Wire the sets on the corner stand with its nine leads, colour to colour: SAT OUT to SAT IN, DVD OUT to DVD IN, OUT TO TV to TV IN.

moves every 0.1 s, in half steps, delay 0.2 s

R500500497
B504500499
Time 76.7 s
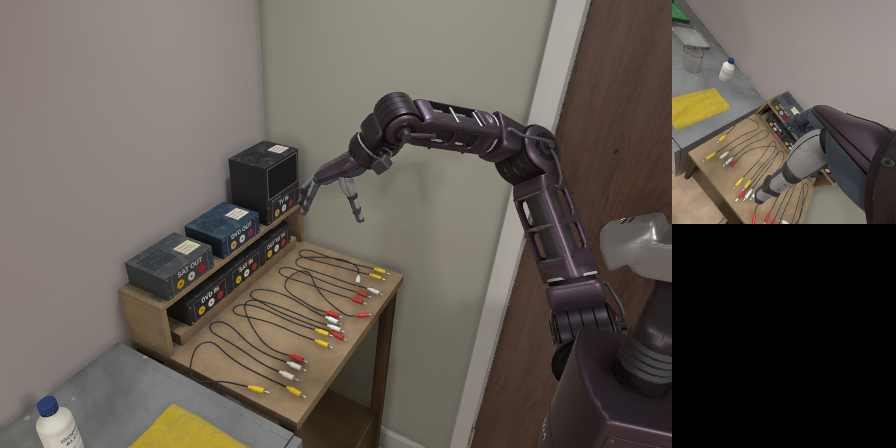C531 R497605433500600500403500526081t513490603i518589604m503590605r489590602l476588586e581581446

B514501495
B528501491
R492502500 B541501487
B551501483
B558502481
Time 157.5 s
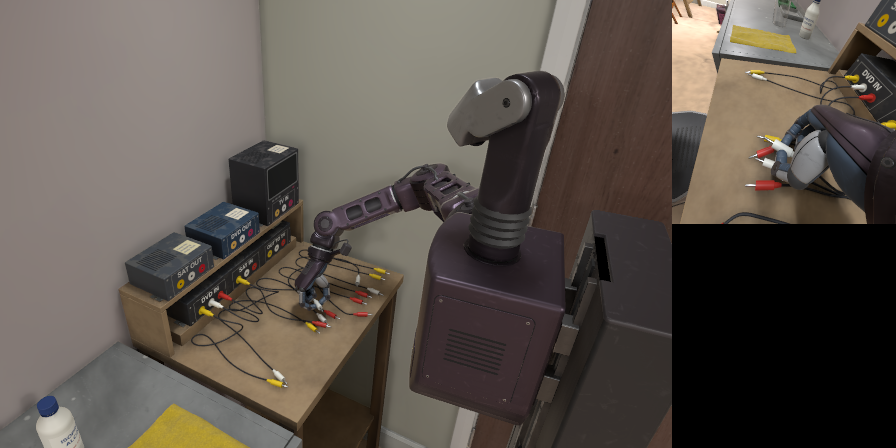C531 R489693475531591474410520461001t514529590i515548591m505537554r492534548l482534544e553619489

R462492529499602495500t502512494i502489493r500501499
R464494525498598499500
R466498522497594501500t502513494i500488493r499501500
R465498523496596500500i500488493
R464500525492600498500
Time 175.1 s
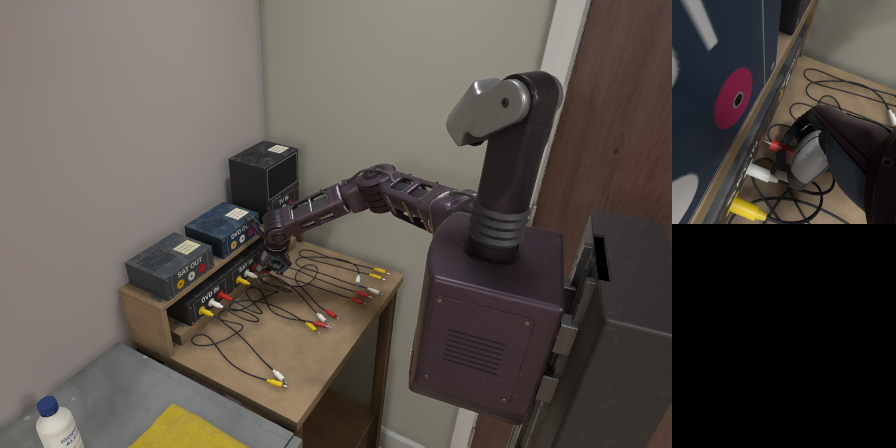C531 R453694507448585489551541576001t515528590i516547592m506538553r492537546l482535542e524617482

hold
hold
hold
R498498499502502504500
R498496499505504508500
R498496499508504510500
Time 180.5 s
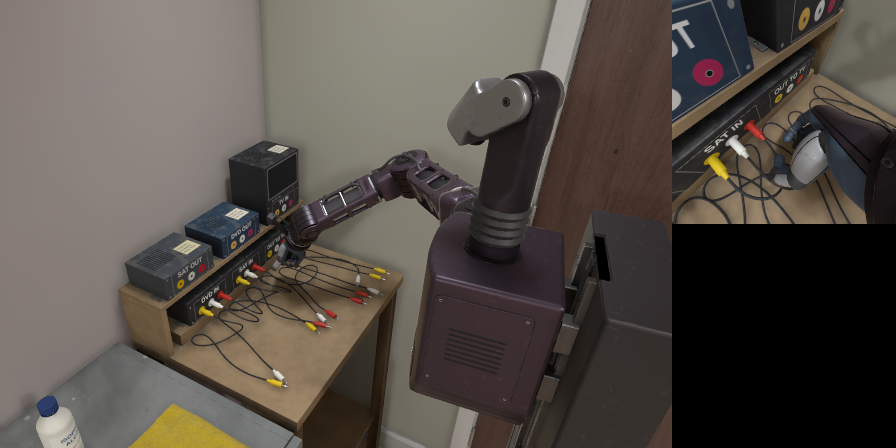C531 R463687502449582474509535593011t514523591i514556592m506537562r492533555l482532550e541611489

R521508461513406498500
R519506465510414499500
R518506466507420500500
R518504466507422500500
R516504465505422499500e504524498
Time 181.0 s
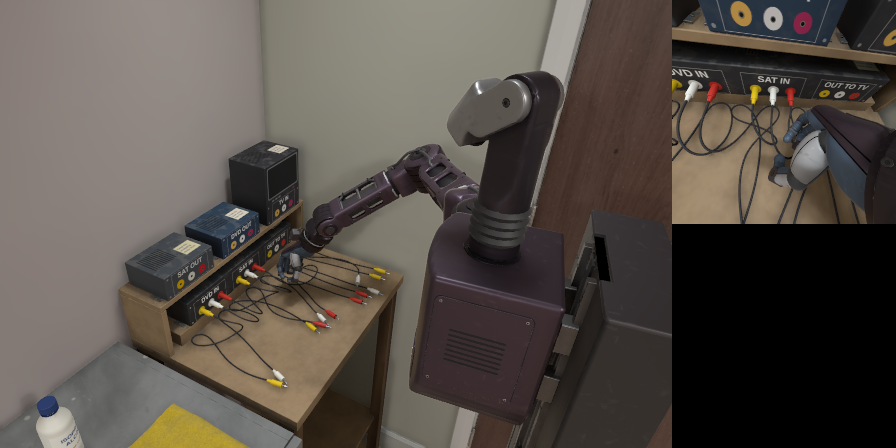C531 R470689492483587453437527573011t514523591i514556592m506537562r492533556l482532550e549609490

R519504460505416499500e505532496
R522504455505406503500e496530495
R524504452506398510500e487526495
R525506450502396515500e484528493
R526510453499404521500e484528493
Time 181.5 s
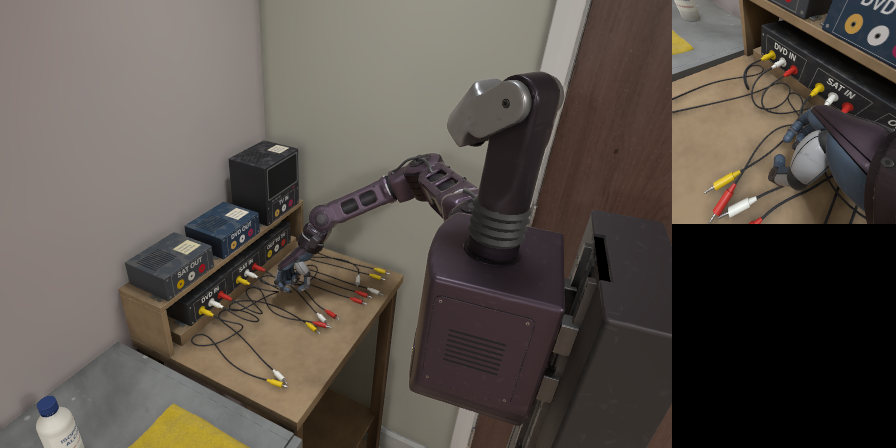C531 R477691482517589459403524510011t514523591i514556592m506537562r492533556l482532550e549614490

R525516459496412526500e486526492
R519518467494430526500
R514518476492448521500
R509516485495468513500
R505512491499486506500
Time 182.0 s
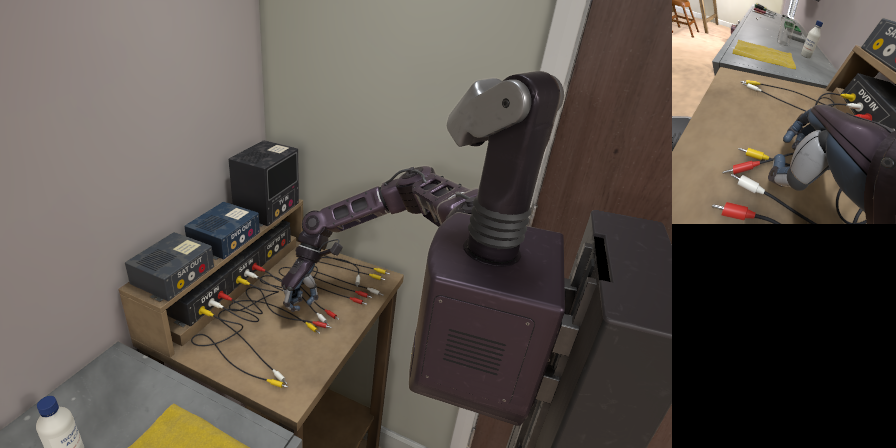C531 R483694473524593474420504440011t514523591i514556592m506537562r492533556l482532550e545620488

R502506497
hold
hold
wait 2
R511506486500498500500
R524512472
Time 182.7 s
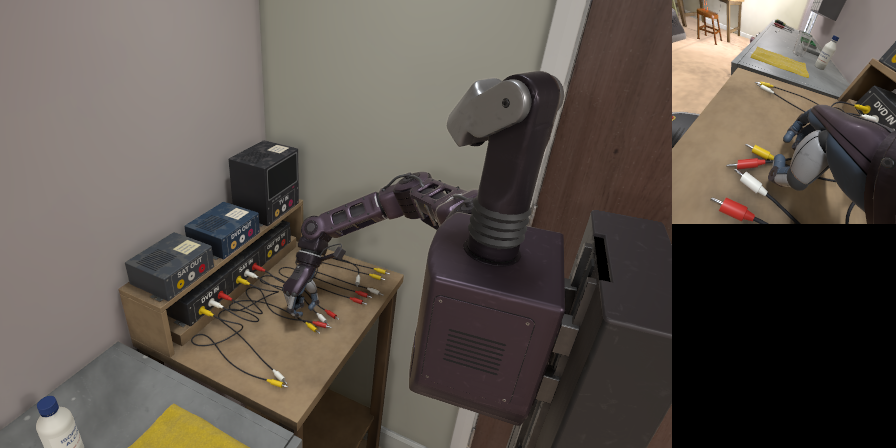C531 R483697472523594475426500432011t514523591i514556592m506537562r492533556l482532550e544623487

R537518461500496500500
R542520457
R538524460500498500500
R527524470500498500500
R514522485
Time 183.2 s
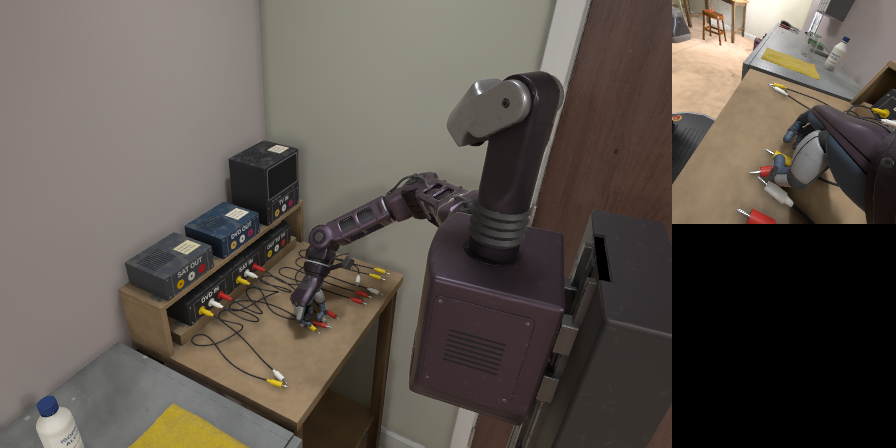C531 R490700465524594475428500431011t514523591i514556592m506537562r492533556l482532550e549624488

R502518497
R488510509
R480502518
R474498524
R474500524t500501500
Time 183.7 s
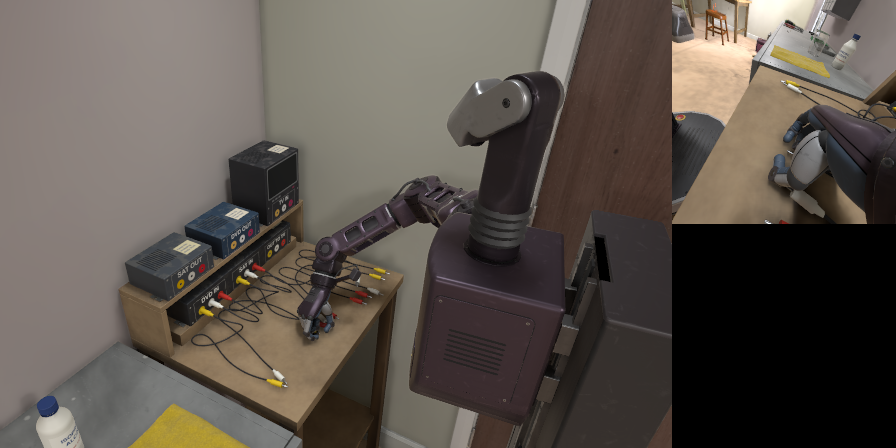C531 R493705462524594475429500430011t514523591i514556592m506537562r492533556l482532550e550626487

R474500524e471504494
R476500521
R489502507
R506504494t499500499
R511504490
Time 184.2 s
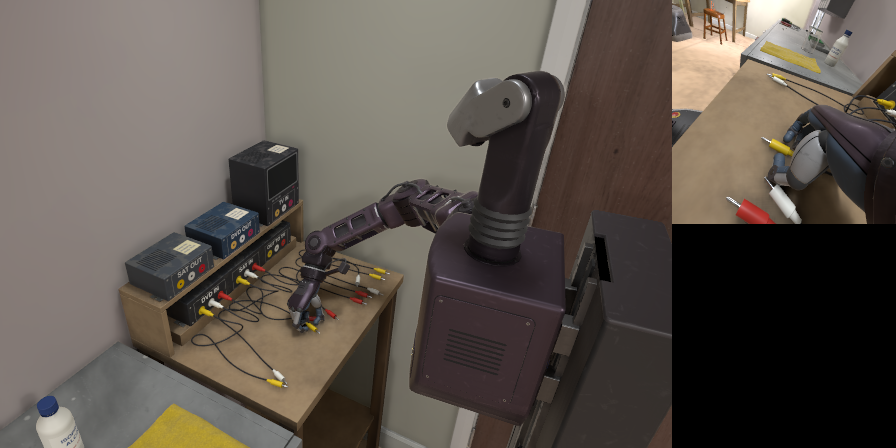C531 R486705469524594475429500430010t515524591i514556592m506537562r492533556l482532550e543628485

hold
R502500497
hold
hold
R501500498t501504500i501495500
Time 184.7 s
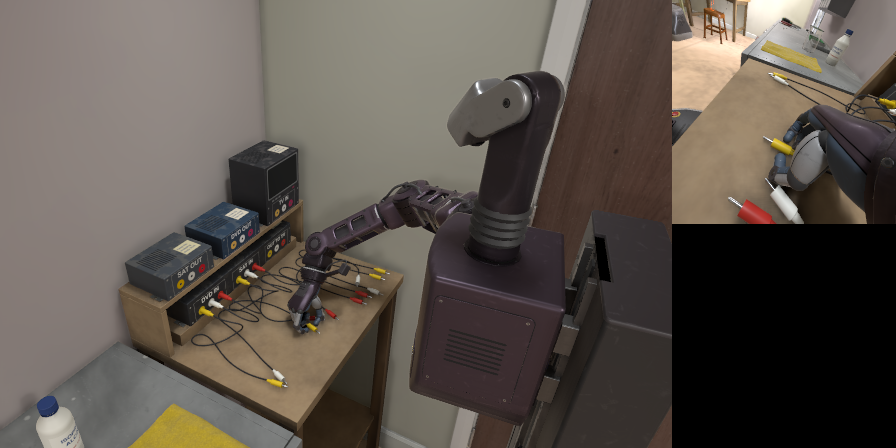C531 R487706468524594476429500430010t514524590i514555591m506537562r492533556l482532550e544628486

R502502497
Ri500495500
Rt500502501i500495501
R501500498
R501500498t500497500i500499500
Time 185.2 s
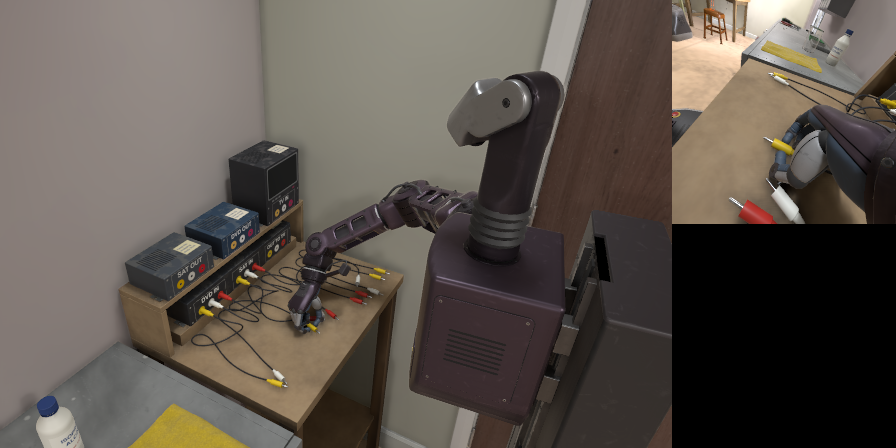C531 R487706468524594475429500430004t515527590i515551591m506537562r492533556l482532550e544628486

Rt500503498i501496497m500500499r500500499l500501499
Rt501509495i502492494m500500497r500500497l501500498
Rt501513494i502489493l501500498
R499498497t501507497i501494497m500500497r500500497l501500498
R499496497t500504499i499496499m500500497l500500498
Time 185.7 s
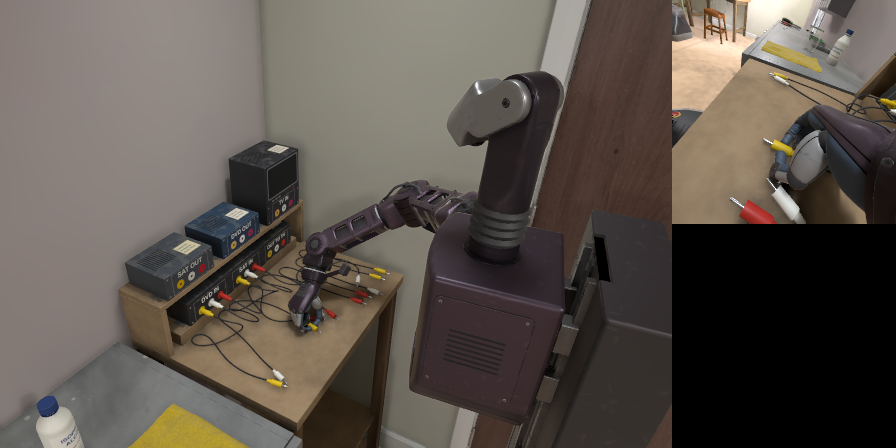C531 R487706468524594476429500430002t515528589i516547590m506537561r492534554l482533549e544628486

R499492497t501504499r500500498l500500498
R499482497501502498500m500500497r500500498l500500498
R497470498502504497500t501506498i501494498r500500498
R490450494504514493500i501494497m500500498r500500498l500501498
R480432490507528488500
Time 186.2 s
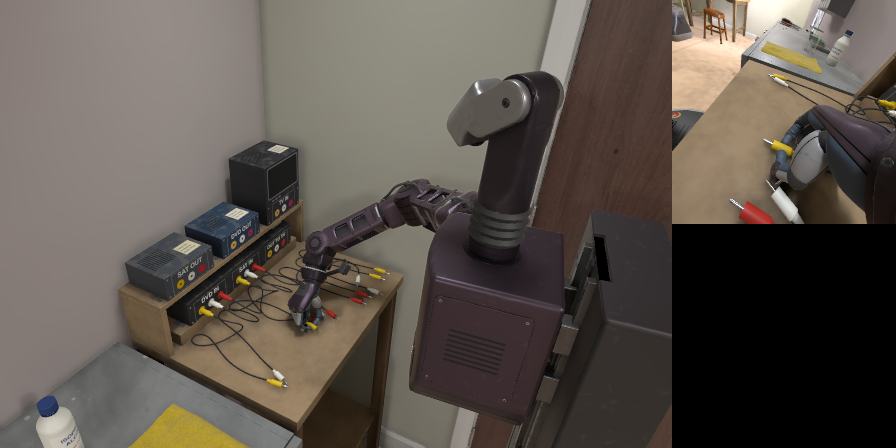C531 R487704468524594476428500430002t515528590i515548591m506537556r492533551l482533546e545627486

R467418485510548483500t501507497i501493496m500501498r500501498
R456412481511564478500t501508497i502492496l500501499e508438514
R449420476506578478500t501510496i502491495
R444432476503586479500t501511494i502489493r499501499
R442444477500590481500t502512493i502487492l500501499
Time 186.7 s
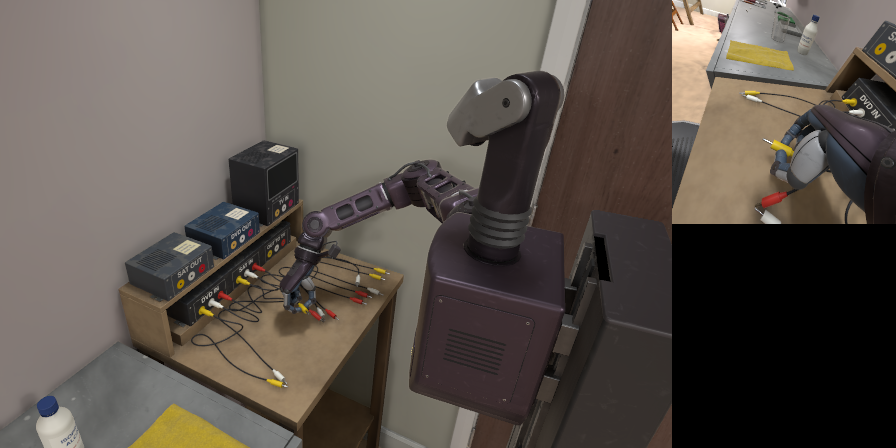C531 R481687465527593474411514457001t515529590i516547592m506538553r492534548l482534544e548615489

R438452475498596485500t502513493r500501499
R437456472494600487500r500501499
R436456471490602485500
R433456472486606485500e436482485
R433458472481608484500e426482479
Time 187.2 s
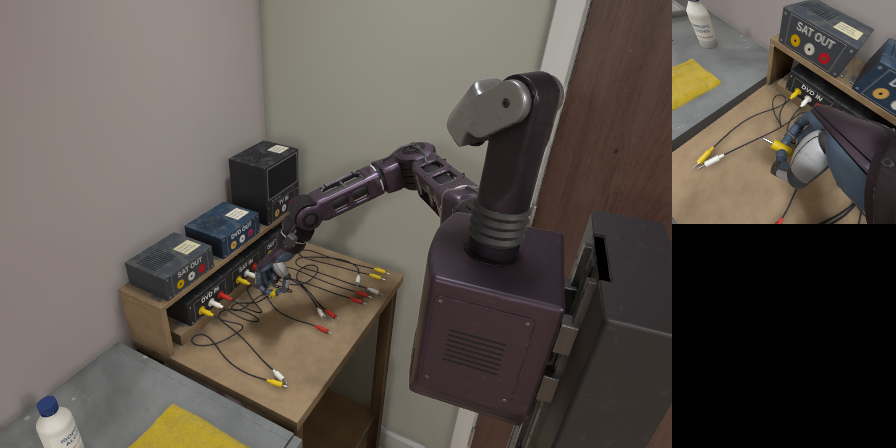C531 R465673459513589456410530533001t515529590i515547591m506538553r492535547l482535543e542607490

R436468471478606489500e427488475
R438478468476606493500
R439486470477602496500
R439496473478596498500
R441504479480584502500e439512461
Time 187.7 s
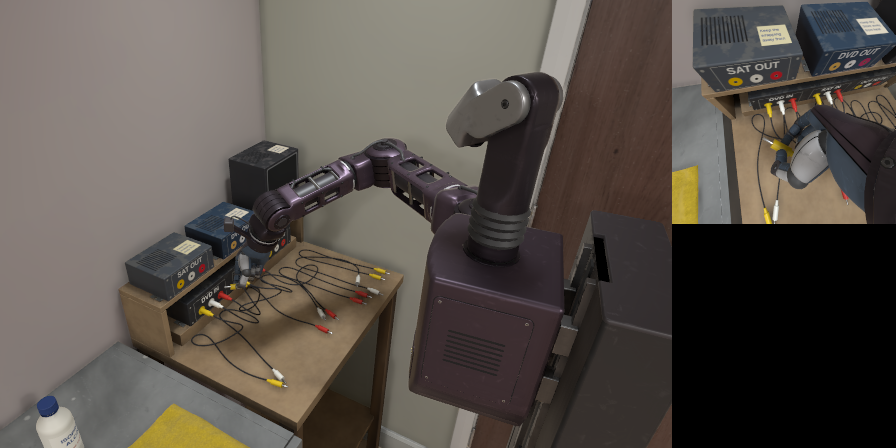C531 R447663451474580446475548584001t515529590i515547591m506538553r492536547l482535543e524604484

R446510489486570503500e445508463
R452512502492552502500
R460514509496534502500
R471508510499520502500t502511495i502489494r500501500
R482508508500510500500t502512494i502488493
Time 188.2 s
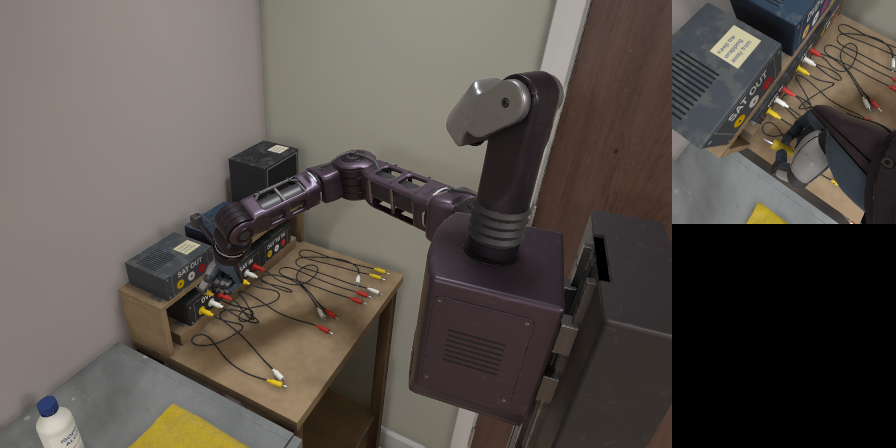C531 R431664448442573464531561573001t515529590i515547591m506538553r492536547l482535543e508607474

R489504503500504500500t502508496i502492495
R496502500t502505498i500494497
R501498498502502501500
hold
R501498498t501506497
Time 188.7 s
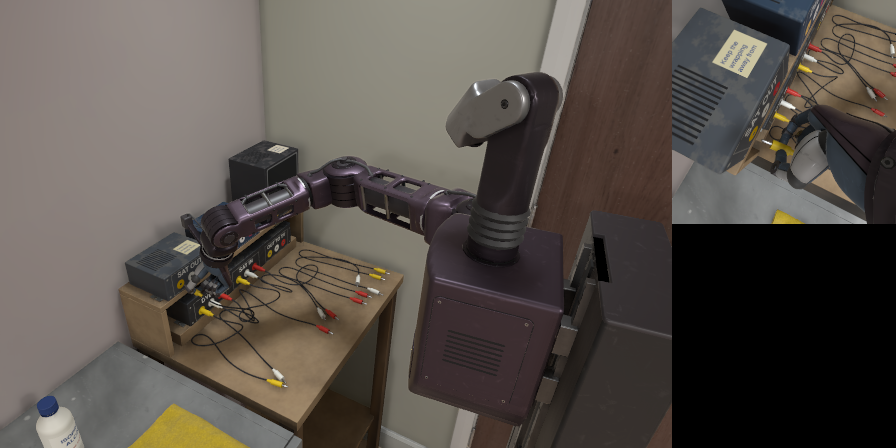C531 R425666451438572469538562569001t515529590i518547592m506538553r492536547l482535543e505608471

hold
hold
hold
R497498501498498496500
R491498504493498491500
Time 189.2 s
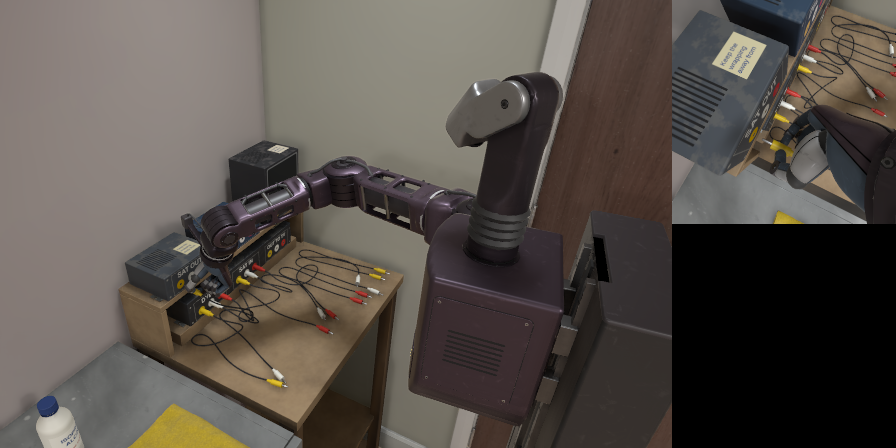C531 R425666451438572470539561569002t515528590i516547592m506538553r492536547l482535543e505608471

R487498506494500490500
R488498504495500492500e487490487
R491496504e489484491
R495496501e496486495
hold
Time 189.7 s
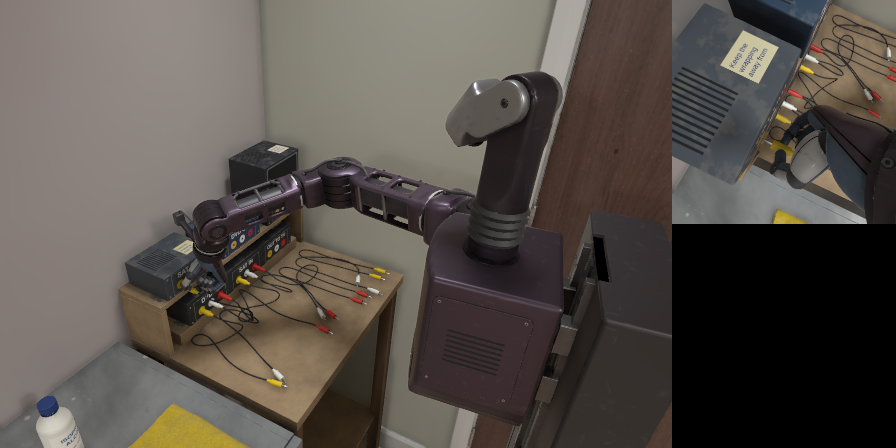C531 R423666452443575467542562566002t515528590i516547592m506538553r492536547l482535543e502608469

R500500500
hold
hold
hold
R499498497502502501500t502510496i501490494
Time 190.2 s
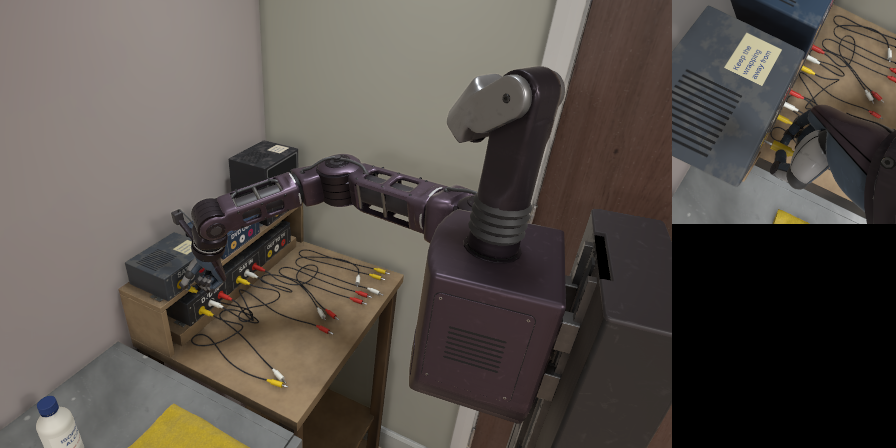C531 R422666453443575467542562567002t515528590i516547592m506538553r492536547l482535543e501606468

R497498498503502502500t503512495i502489493
R497496498503502502500t503513494i502488492
R496498500t503515492i503486490
R495498501500502500500t503517490i504484488
R492498502t503519488i504482487
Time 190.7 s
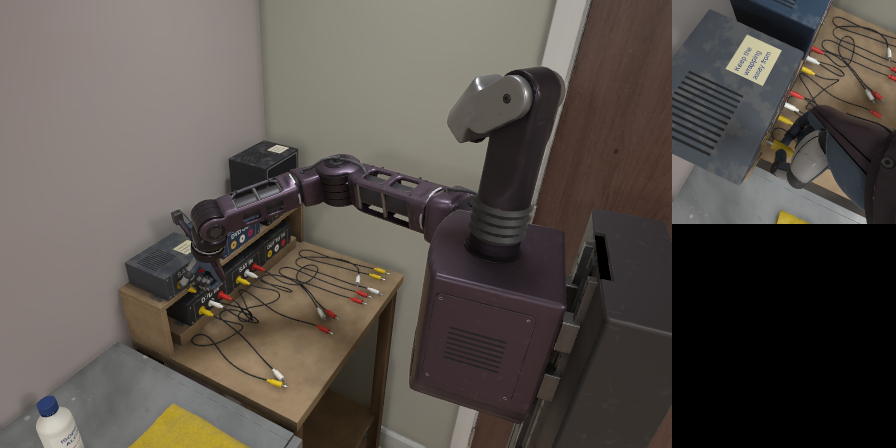C531 R422666453441575469542561567001t515529590i515547592m506538553r492536547l482535543e501606468

R488498504500502500500t504521486i505480485
R488498504t505523484i506479482
R488498504
R485498505
R484498507
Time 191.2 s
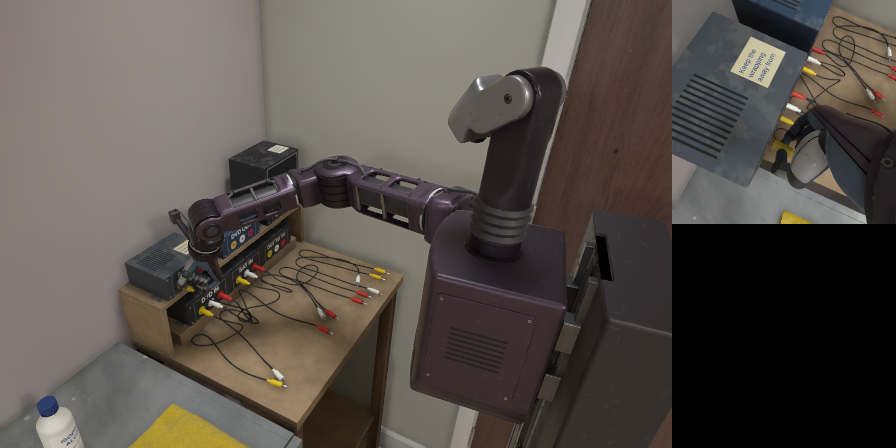C531 R421666453441575469543561566000t515530590i515547591m506538553r492536547l482535543e500606466

R484498507
hold
hold
R486498503
R485498505
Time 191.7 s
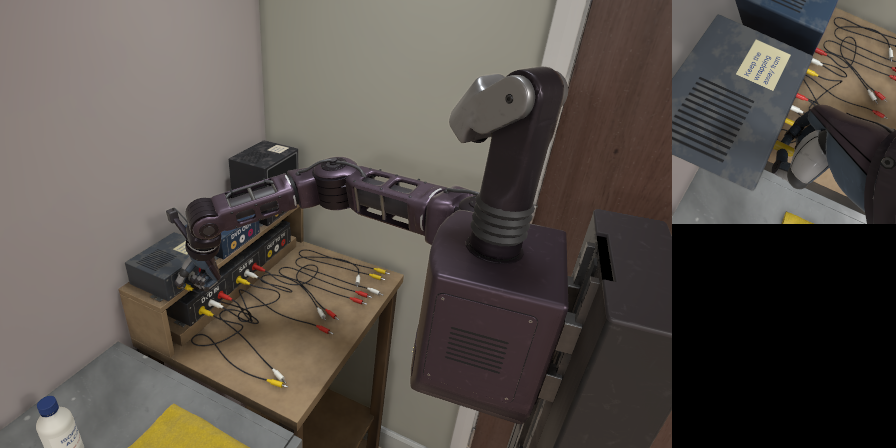C531 R419666454441575469543561566000t514530590i515547591m506538553r492536547l482535543e499607465

hold
Rt504522485
R496500500
R508500495
R509500493
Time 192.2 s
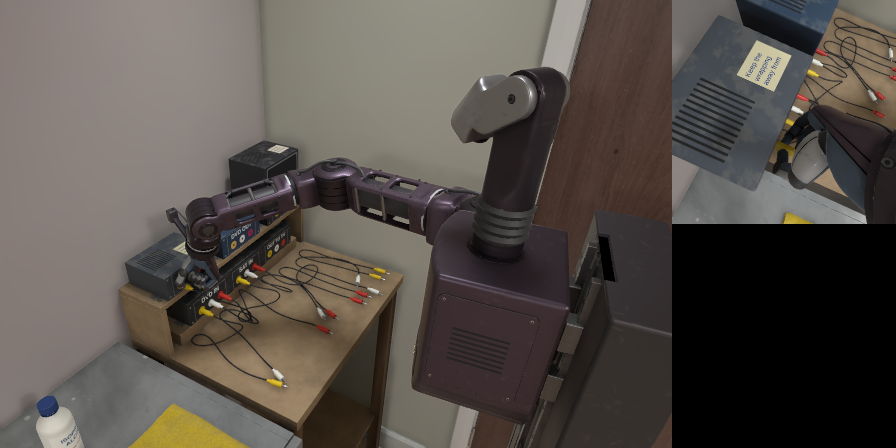C531 R419666454441575469543561566000t513530589i515547591m506538553r492536547l482535543e499607465

Rt504521486i505479484
Rt504521485
Rt504522484i505478483
hold
Rt502513493i503487493
R502498497t499500500i500499500
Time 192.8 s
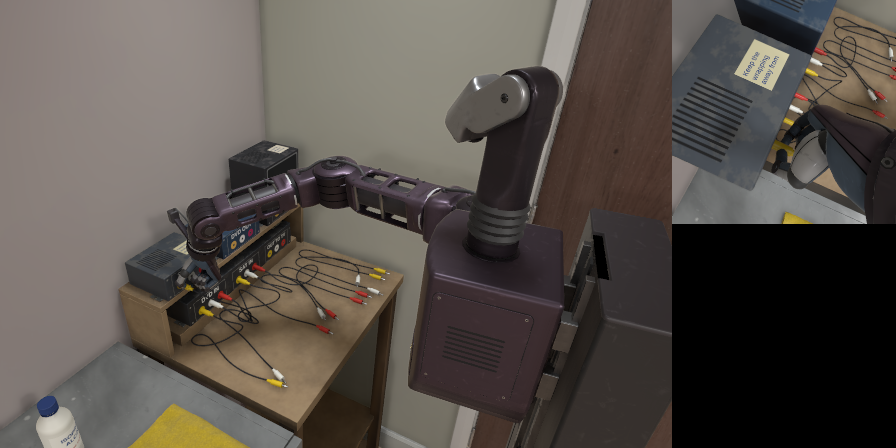C531 R420666454441575469543561566000t514530590i516547591m506538553r492536547l482535543e500606466

Rt500498500i500502500
Rt500496499i500504499
Rt500494500i499508499m500499502r500500501l500500501
Rt500494500i499508499m500499506r500497503l501497503
R503496499t500498501i499504500m500498506r500499504l500499503
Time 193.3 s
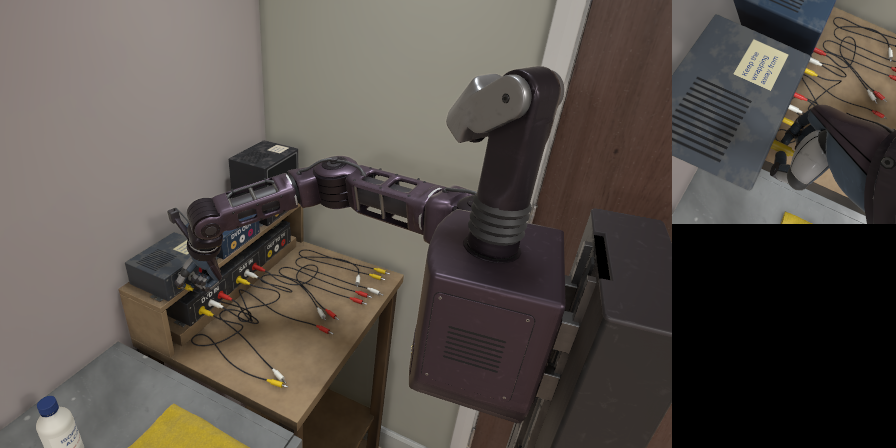C531 R420666454441575469543561566005t514526590i515550592m506538553r492536547l482535543e500606466

R509492501500498500500m500500506r500498504l500499505
R518486501500490500500t500501500r500500505l500499504
R531480502500482500500m499500503
R547476507503468499500l501500502
R565478513508452498500m500500501r500500502e563478551
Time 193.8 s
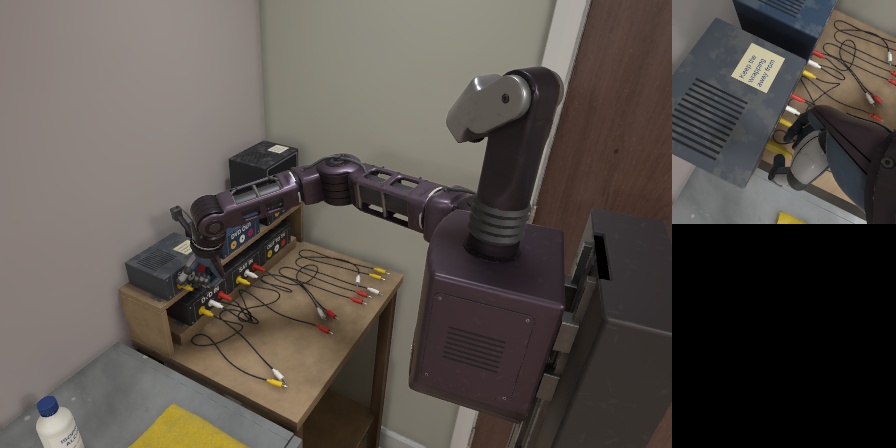C531 R422664454443575466540561568011t514523591i514556591m506537561r492534553l482533548e501606468

R578486521514432499500e576476557
R587494531522416499500
R593502539525404501500
R592504545527398505500
R592512548527396509500
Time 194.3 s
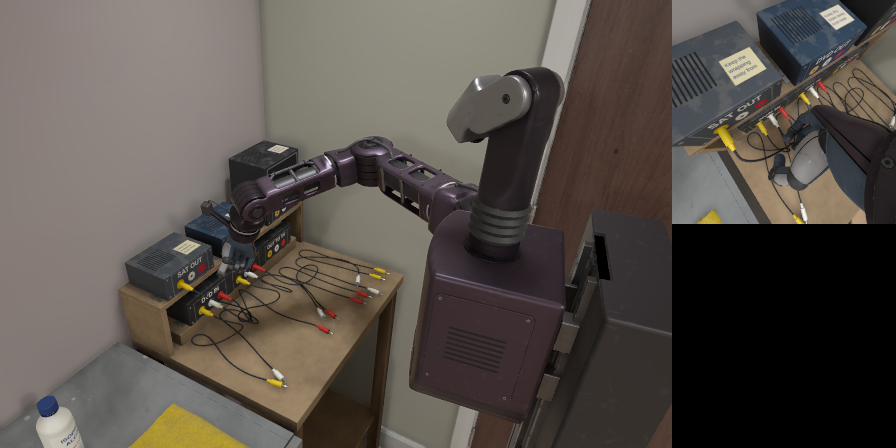C531 R442661460467580450496551586010t514523590i514556591m505536562r492534556l482533550e518601481

R593522546524396514500
R590532544519398516500e606508521
R584540543514404515500
R577546539510412515500
R572556536506420517500
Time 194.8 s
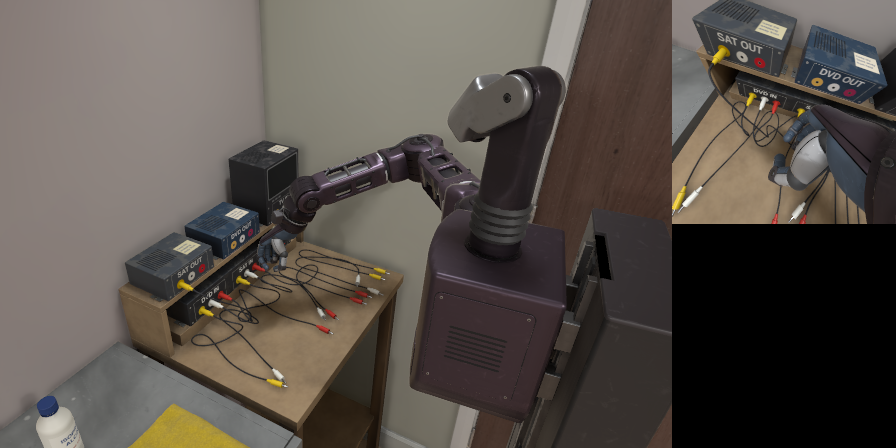C531 R466667472503589455422530555010t514523590i514556591m505536562r492534556l482533550e546603490

R567564535504424521500
R560574531503430523500
R558584528499434525500
R548580521499448525500
R533568515499462521500
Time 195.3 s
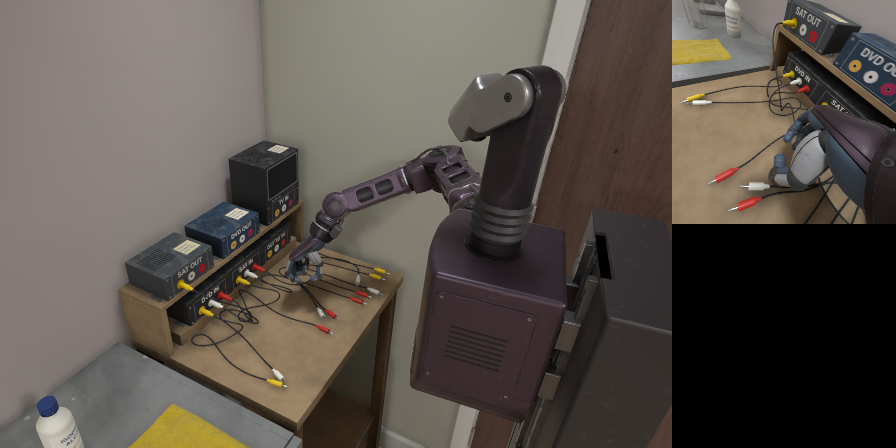C531 R485683482514593465401513493010t514523590i514556591m505536562r492534556l482533550e559609491

R519546507499476513500
R509524501
R503508499502496501500
hold
hold
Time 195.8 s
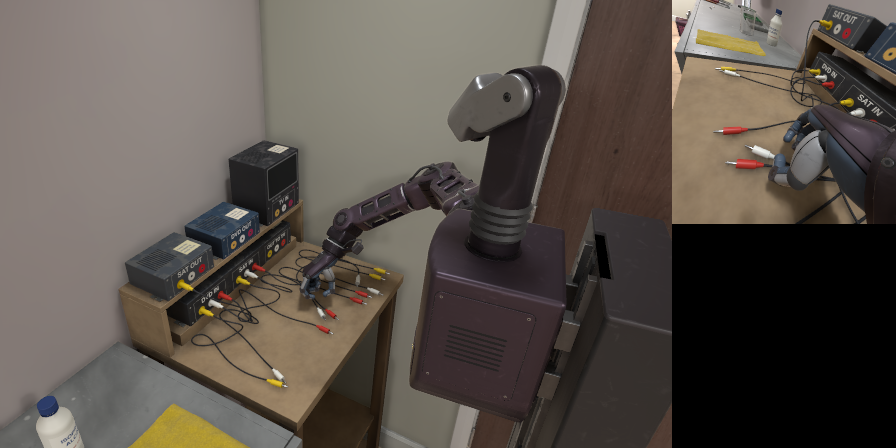C531 R491697486511594467405500470010t514523590i514556591m505536562r492534556l482533550e558618489

hold
hold
R506504482500502500500
R513510466500504500500
R521516452500508500500
R526520445500508500500
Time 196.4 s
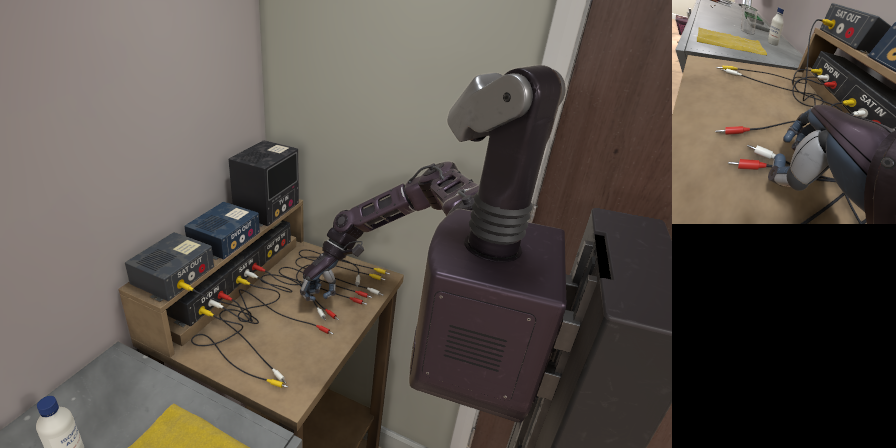C531 R492697484511594467405500470010t514523590i514556591m505536562r492534556l482533550e558618489

R524522449500508500500
R518522457500506500500
R510520476
R500516496
R489508514
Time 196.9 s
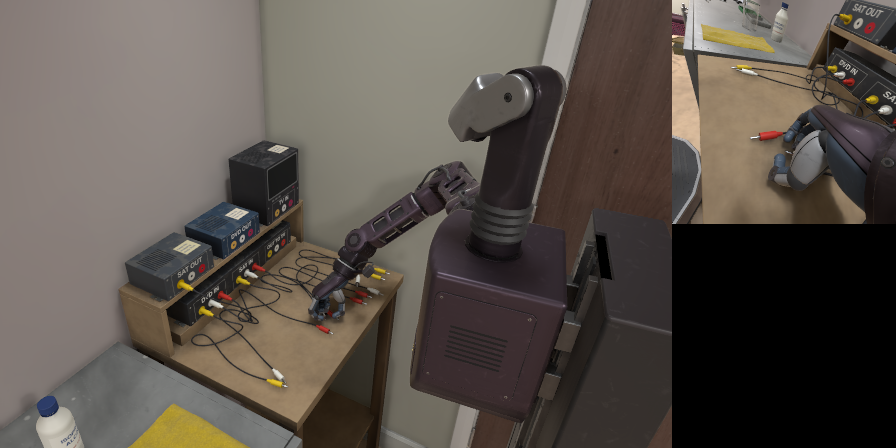C531 R497703472509594467403500476010t514523590i514556591m505536562r492534556l482533550e564618489

R482502526
R480500534
R481500535
R481500535
R483498529
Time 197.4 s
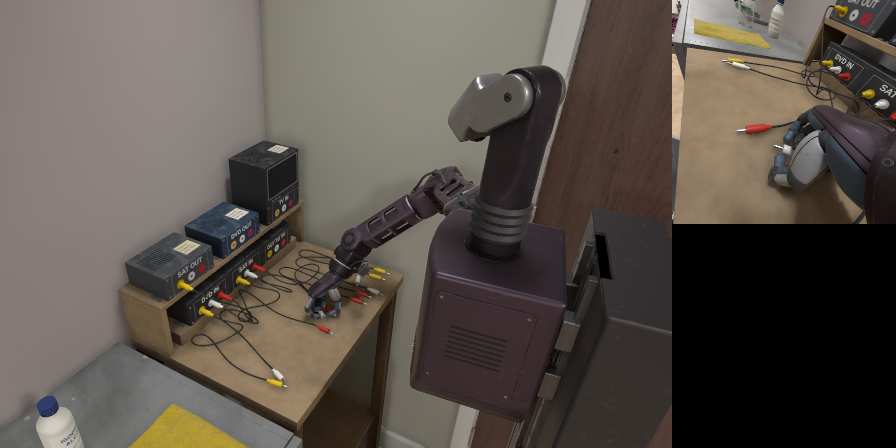C531 R494705478509594467403500476010t514523590i514556591m505536562r492534556l482533550e561621488

R494502506
R507506484
R510506480
hold
R502500497
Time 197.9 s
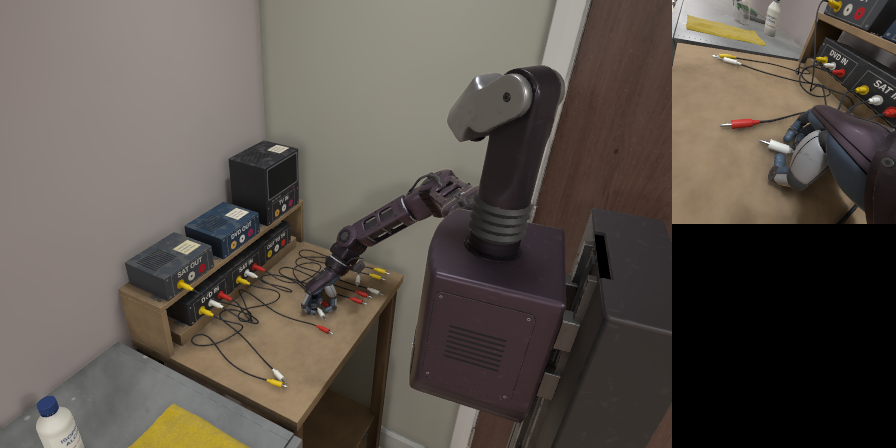C531 R492706481509594467403500476010t514523590i514556591m505536562r492534556l482533550e558622488

hold
hold
Ri500499500
hold
hold
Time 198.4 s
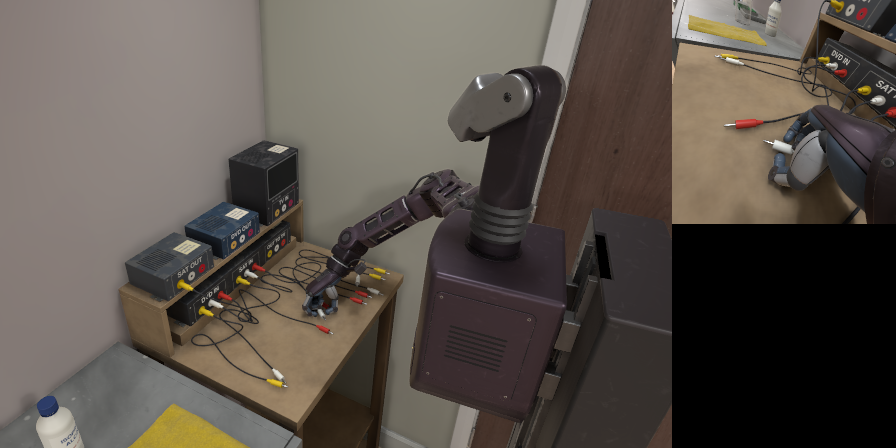C531 R493706480509594467403500476010t514523590i514556591m505536562r492534556l482533550e559622488

hold
hold
R498500499
hold
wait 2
Rt500505500i500495500
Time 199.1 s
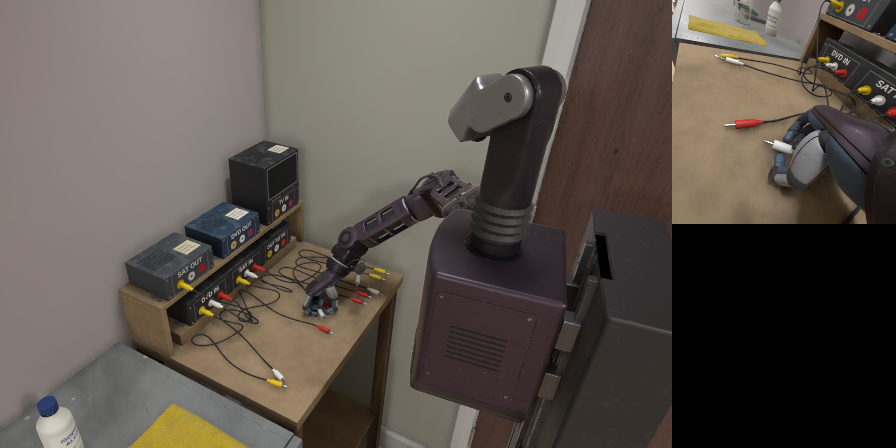C531 R493706480509594467403500476010t515523590i515555591m505536562r492534556l482533550e559622488

hold
Ri501495500
R499500497i501495500
Ri501495500
Rt500500499i500498499
Rt501505497i501494496m500500498r500500498l500500498
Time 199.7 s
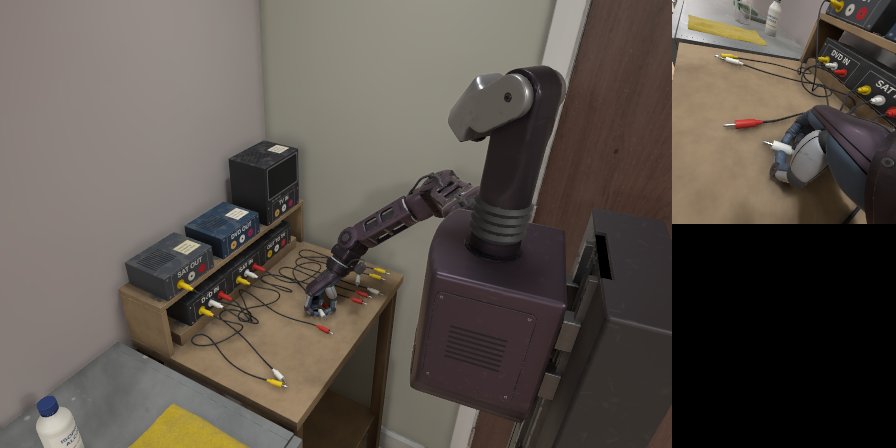C531 R493706480509594467403500476003t515527590i516549592m505536562r492534556l482533550e559622488

Rt501511494i502490493m500500497
Rt501507496i501494496r500500497l500500498
R499496497t500503499i500498499m500500497l500500498
R499488497500502500500r500500498
R498478499m500500497r500500498l501500498
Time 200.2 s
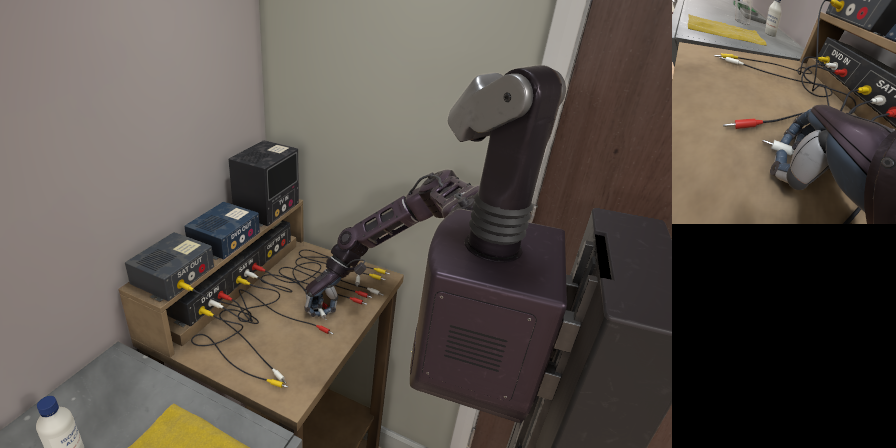C531 R493706480509594467403500476001t515528589i516547590m506536559r492534553l482533548e559623488

R493462496500508496500t501506498i501495498r500500498
R485444491501518491500
R473428484500530484500i501494498m500500498r500500498l500500498e504446512
R463420480499540478500t501506498i501493497m500500498r500500498e498442511
R456420476497550477500t501508497i501492496m500500498e493450508
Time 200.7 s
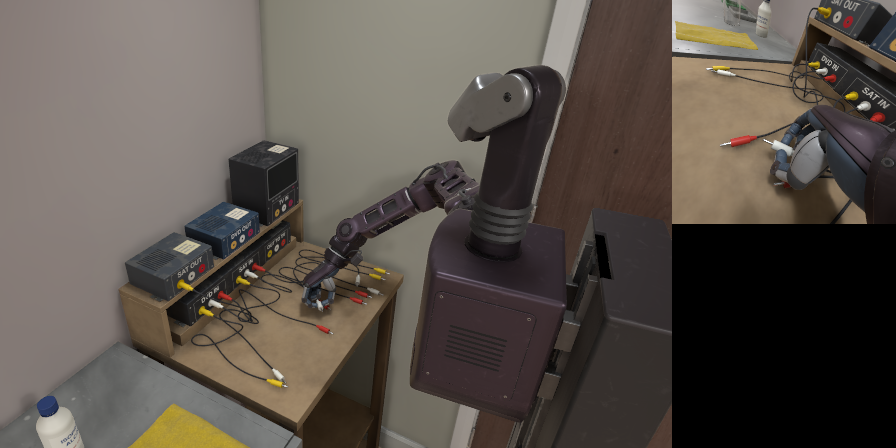C531 R490697479510594466401505485001t515529590i516548591m506537556r492534550l483533545e561617489

R450428475496558479500t501510496i501491495m500501498r499501498l500501499e485458505
R446436473495564481500t501511495i502490495
R440440471493570484500t501513493i502488493
R435446468490578485500r500501499l500501499
R430450465488586486500t501514493i502487492e437482497
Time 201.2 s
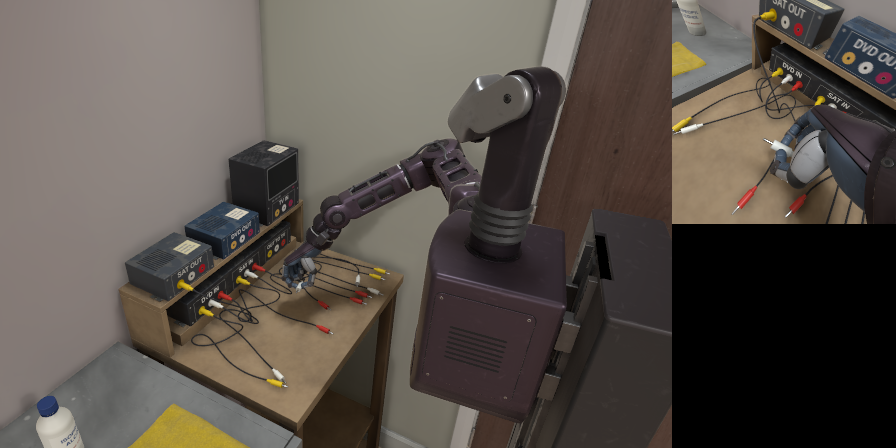C531 R478678473509591459408523532001t515529590i515547592m506537553r491535548l482534543e557605491

R423452461482594487500i501487492r500501499e419482491
R419454456479598488500e410482486
R419462456476602490500
R421472457471602494500
R422484458470596499500
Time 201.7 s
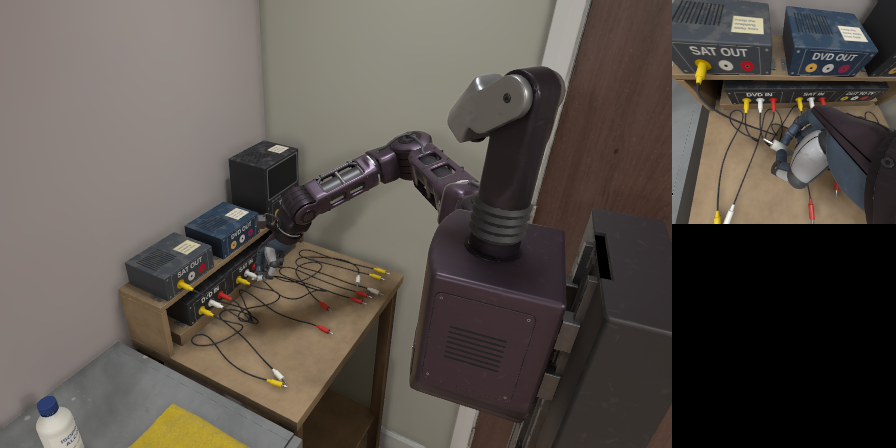C531 R458666463481584449460541582000t515529590i516547592m506538553r492536547l482535542e540601489

R426496463474590501500e417506464
R433504476482574503500
R440508487486558503500
R452512502492542505500
R464514509496526502500
